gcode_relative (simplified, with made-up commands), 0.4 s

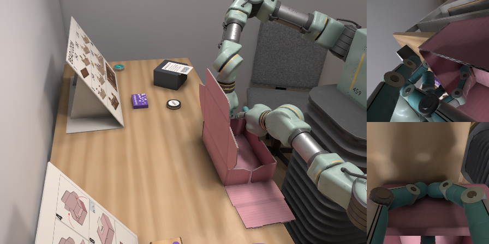R 492 -153 28, 0 6 -100, -87 49 3, 7, tips 0 -9 144, 7 3 142, -15 9 145. L 429 -116 87, 3 -85 -53, -2 53 -85, 31, tips 0 -34 130, 13 -12 155, -16 -8 156. Base. Camera 850 680 675, -21 -79 -57, -97 23 4

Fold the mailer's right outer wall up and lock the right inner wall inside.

T1 G91 G1 X-0.3 Y-0.2 Z-0.9 A0.0 B0.0 C0.0 S0.1
T2 G91 G1 X5.6 Y-3.5 Z-12.6 A0.0 B0.0 C0.0 S29.8
T2 M100 (thumb) 0.0 1.1 0.1
